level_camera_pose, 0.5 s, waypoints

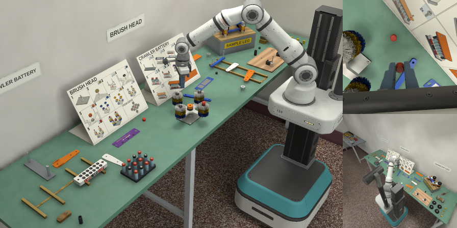R 55 1141 1875, 0 100 0, -23 0 97, 15. Base. Camera 1239, 0 58 82, 100 0 0
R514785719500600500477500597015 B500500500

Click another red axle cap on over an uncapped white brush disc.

R530771701500600500497500600000
